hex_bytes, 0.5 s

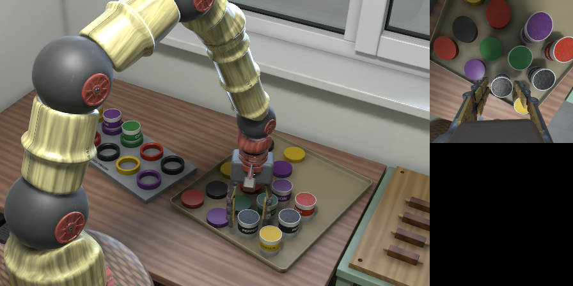R 102 1059 1113, -1 100 -1, 100 1 -9, 63. Base. Camera 1117, 1 60 80, 100 -2 0

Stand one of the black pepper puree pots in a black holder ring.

7FB8077FF8007FE811A70800800800
